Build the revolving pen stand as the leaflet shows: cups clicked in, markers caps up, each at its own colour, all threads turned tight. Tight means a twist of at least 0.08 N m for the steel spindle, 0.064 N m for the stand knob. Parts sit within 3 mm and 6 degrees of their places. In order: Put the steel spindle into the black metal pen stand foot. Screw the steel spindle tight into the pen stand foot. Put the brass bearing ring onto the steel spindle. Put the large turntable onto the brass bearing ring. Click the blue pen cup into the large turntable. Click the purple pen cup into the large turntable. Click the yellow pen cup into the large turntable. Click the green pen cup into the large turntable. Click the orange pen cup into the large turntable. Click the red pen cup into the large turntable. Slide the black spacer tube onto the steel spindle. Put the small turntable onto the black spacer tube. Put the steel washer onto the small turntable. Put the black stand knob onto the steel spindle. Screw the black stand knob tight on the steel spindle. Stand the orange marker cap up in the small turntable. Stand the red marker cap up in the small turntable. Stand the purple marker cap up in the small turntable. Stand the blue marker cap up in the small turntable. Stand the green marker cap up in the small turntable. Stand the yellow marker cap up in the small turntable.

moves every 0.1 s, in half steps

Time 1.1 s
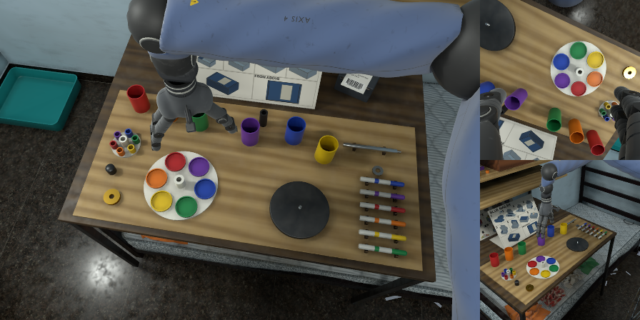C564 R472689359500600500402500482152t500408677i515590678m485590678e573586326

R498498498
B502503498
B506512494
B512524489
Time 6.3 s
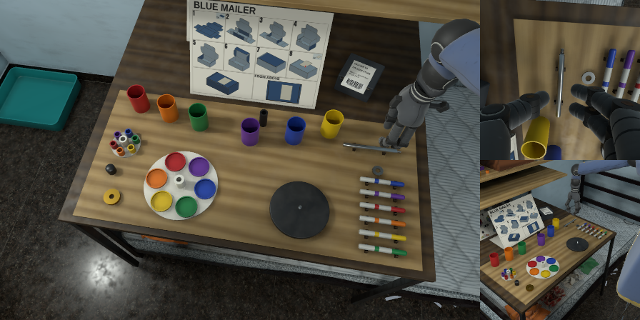C564 R603727382493600501484500401030t500473677i515525678m485525678e624602279

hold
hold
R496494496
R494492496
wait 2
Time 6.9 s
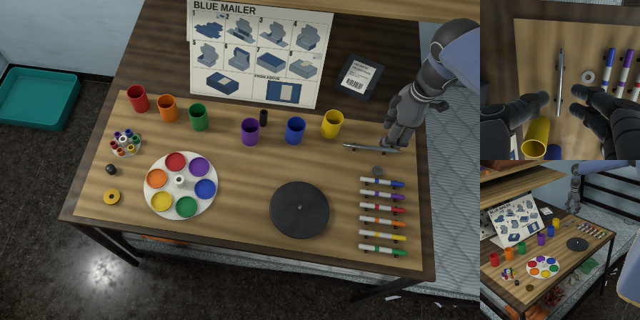C564 R602727382493600501484500401030t500473677i515525678m485525678e624602279

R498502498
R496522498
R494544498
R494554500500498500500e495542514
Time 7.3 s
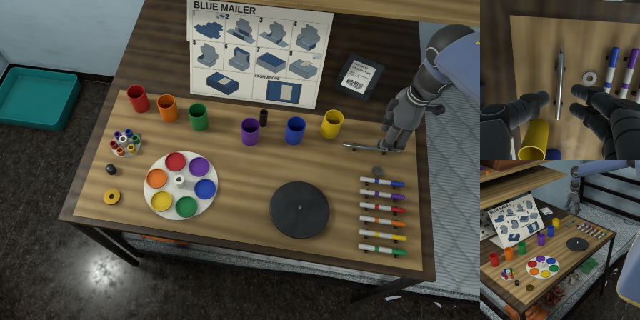C564 R602732382493600501484500401030t500473677i515525678m485525678e624605280

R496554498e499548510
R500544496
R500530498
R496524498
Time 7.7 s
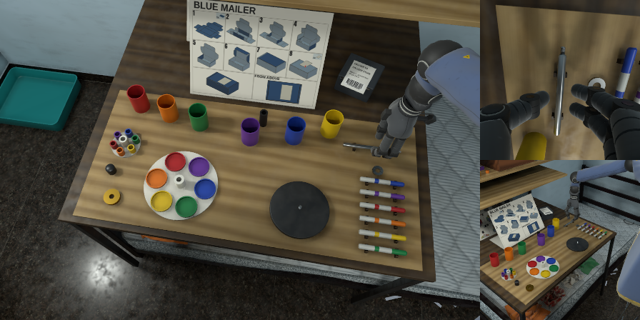C564 R602743382493600500485499401030t500473677i515525678m485525678e623612282

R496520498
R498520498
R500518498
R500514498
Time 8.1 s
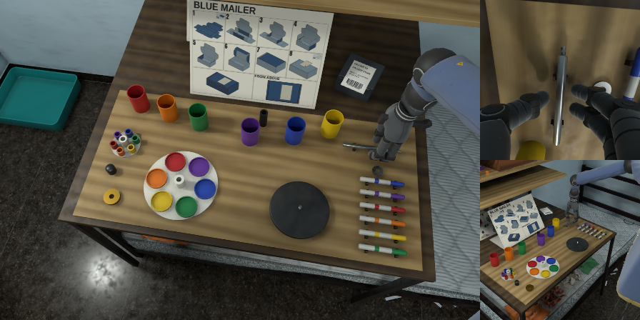C564 R602748382493600500485499401030t500473677i515525678m485525678e622614283

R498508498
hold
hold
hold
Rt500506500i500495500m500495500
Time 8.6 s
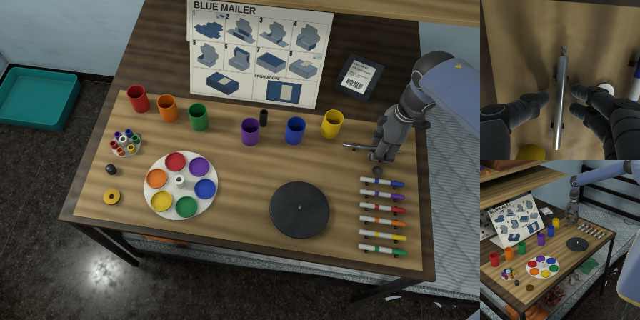C564 R602750382493600501485500401030t500473677i515525678m485525678e622615283

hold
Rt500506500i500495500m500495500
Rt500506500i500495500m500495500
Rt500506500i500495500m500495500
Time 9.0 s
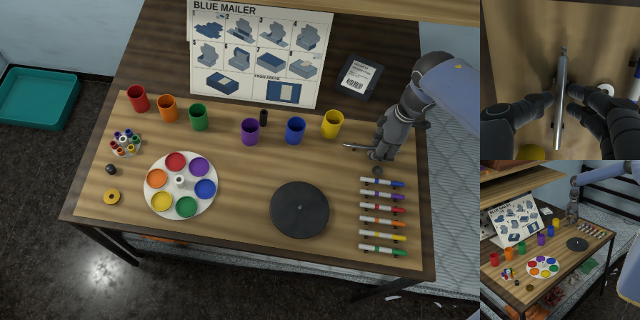C564 R602750382493600501485500401017t500480677i515520678m485520678e622615283

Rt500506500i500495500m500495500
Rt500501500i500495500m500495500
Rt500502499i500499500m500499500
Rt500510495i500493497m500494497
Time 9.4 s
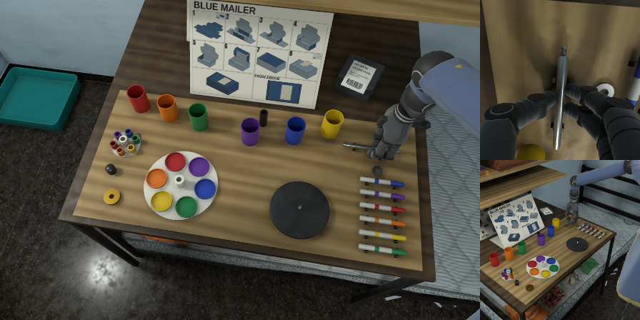C564 R602750382493600501485500401011t500483677i515516679m485516679e622615283

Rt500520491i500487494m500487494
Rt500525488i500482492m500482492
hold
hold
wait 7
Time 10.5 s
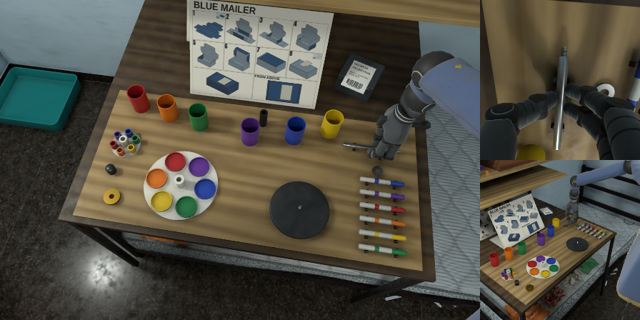C564 R602750382493600501485500401008t500485676i515515678m485515678e622615283

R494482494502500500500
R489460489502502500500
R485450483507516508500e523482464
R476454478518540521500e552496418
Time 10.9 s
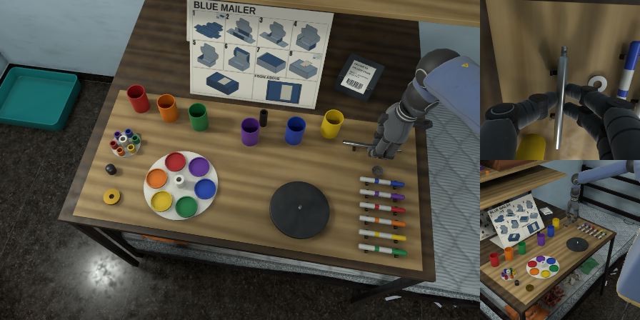C564 R600744380491599504479502402008t500485676i515516678m485515678e626612278

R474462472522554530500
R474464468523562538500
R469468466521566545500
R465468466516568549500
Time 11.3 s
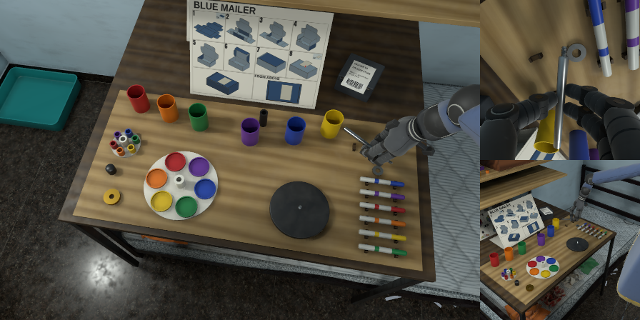C564 R593737374473592528437505422008t500486676i515516678m485515678e640618250

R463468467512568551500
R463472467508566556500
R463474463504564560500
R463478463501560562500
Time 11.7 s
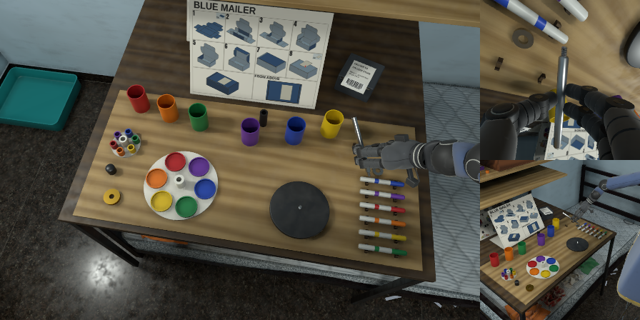C564 R585731368460577550410477463007t500486676i515516678m485515678e647622227

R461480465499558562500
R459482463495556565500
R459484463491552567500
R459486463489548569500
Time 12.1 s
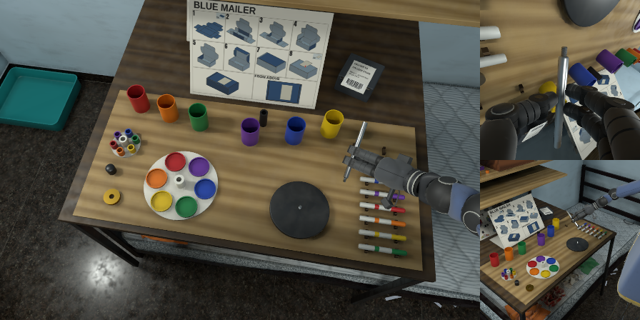C564 R576727361453559566423436503007t500486676i515516678m485515678e649623213

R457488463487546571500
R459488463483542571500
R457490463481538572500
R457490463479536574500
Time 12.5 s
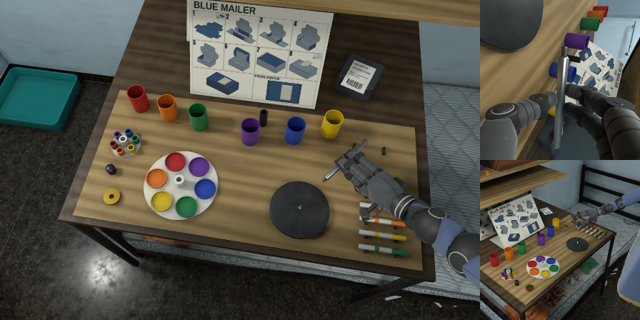C564 R567725353450542575472410532007t500486676i515516678m485515678e649624208

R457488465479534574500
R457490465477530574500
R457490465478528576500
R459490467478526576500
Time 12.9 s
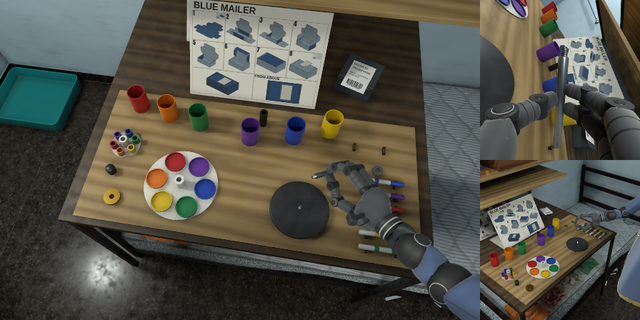C564 R558722346450528582533419548007t500486676i515516678m485515677e649626208

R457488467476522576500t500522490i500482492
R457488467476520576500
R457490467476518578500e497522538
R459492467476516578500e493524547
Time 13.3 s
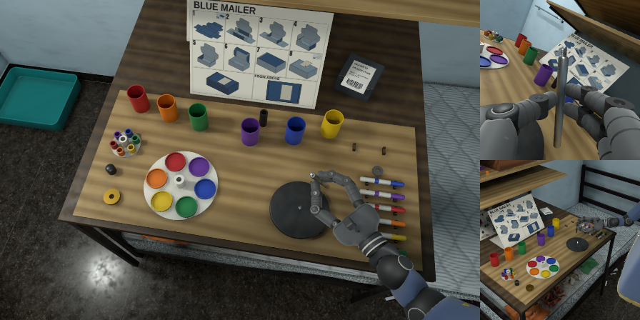C564 R550721339451516586576459551007t500486676i515516678m485515677e648629213

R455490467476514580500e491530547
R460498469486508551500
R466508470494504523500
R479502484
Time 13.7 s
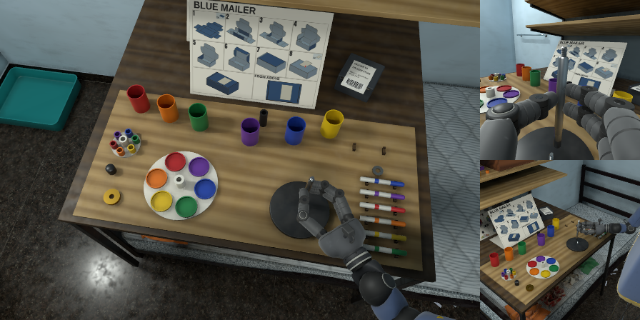C564 R542721333453508588588500547007t500486676i515516678m485515678e647635221

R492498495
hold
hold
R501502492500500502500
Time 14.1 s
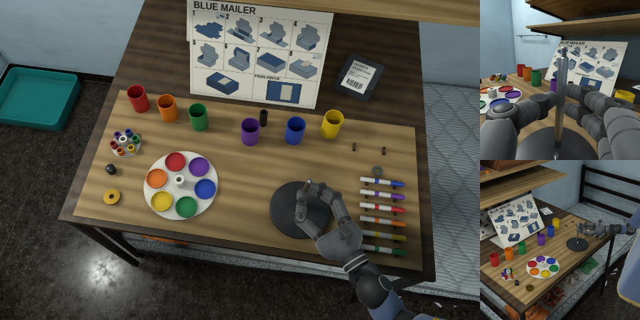C564 R541721333453507588588500547007t500486676i515516678m485515678e647635221

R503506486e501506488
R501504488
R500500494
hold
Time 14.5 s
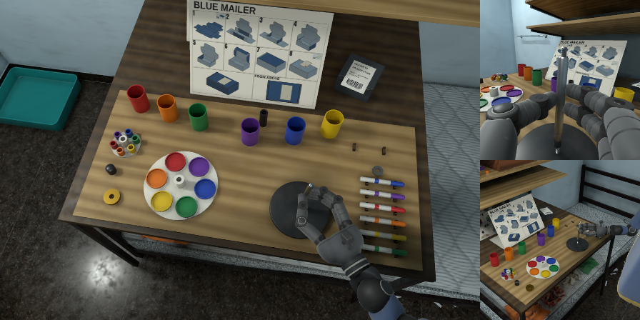C564 R542722331453507588588501547007t500486676i515516678m485515678e647636220

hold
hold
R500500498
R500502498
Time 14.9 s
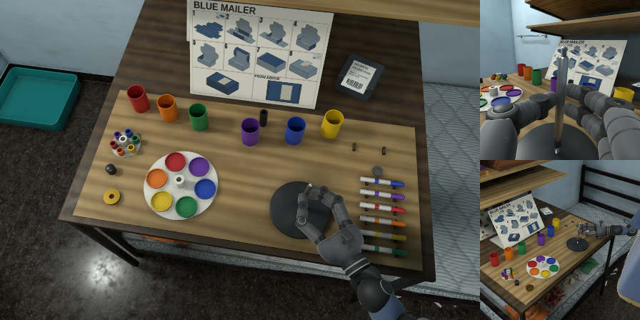C564 R542723331453507588588501547007t500486676i515516678m485515678e647636220

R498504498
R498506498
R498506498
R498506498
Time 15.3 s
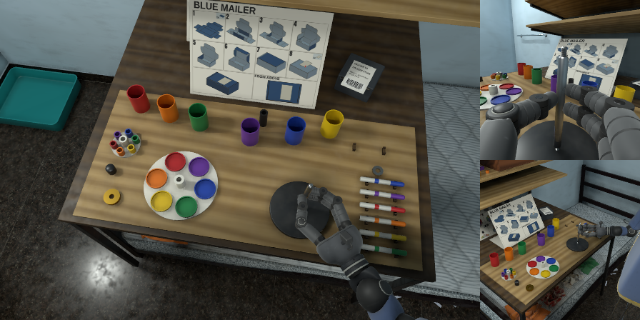C564 R542725331453507588588501547007t500486676i515516678m485515678e646637221

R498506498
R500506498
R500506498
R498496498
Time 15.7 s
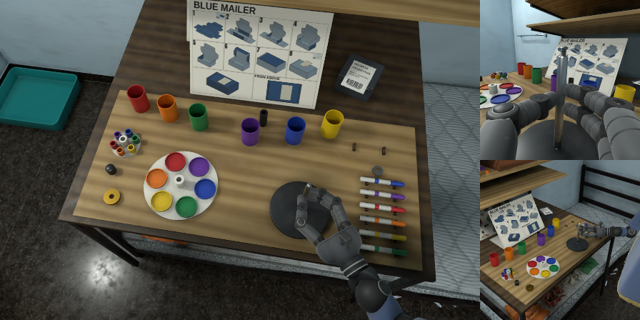C564 R542725331453506588588501547006t500486676i515515677m485515677e646638222

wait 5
Rt500511495i500491496m500491496
Rt500499500i500499500m500499500
Rt500499500i500501500m500501500
Rt500498500i500503500m500503500
Rt500497500i500504500m500504500
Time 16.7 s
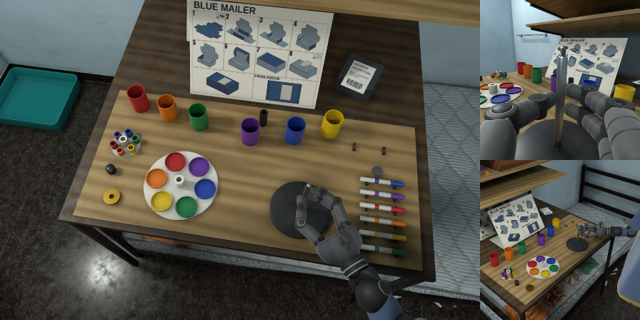C564 R542725331453507588588501547010t500484677i515517678m485516678e646638222

Rt500491500i500508500m500509500
Rt500487500i500510500m500510500
Rt500490500i500507500
Ri500504500
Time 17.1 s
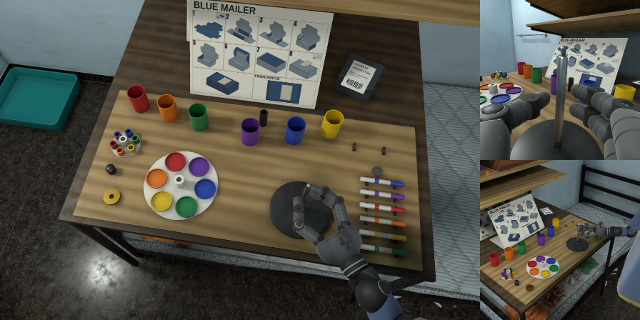C564 R542725331453507588588501547031t500472677i515526678m485526678e646638222

hold
hold
hold
R505496486
R515492465
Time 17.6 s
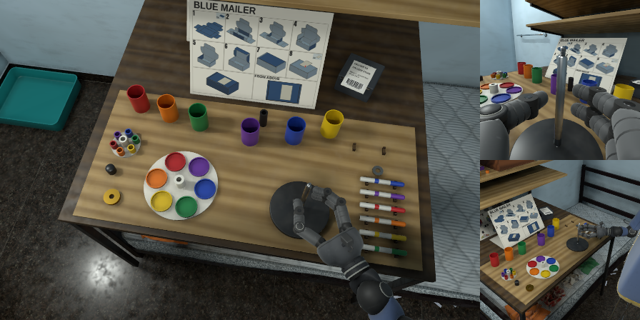C564 R543725329453507588588501547034t500471677i515527678m485527678e646638221

R521488458505496482500
R514484469515490453500
R507482481523484434500
R505484490527480426500
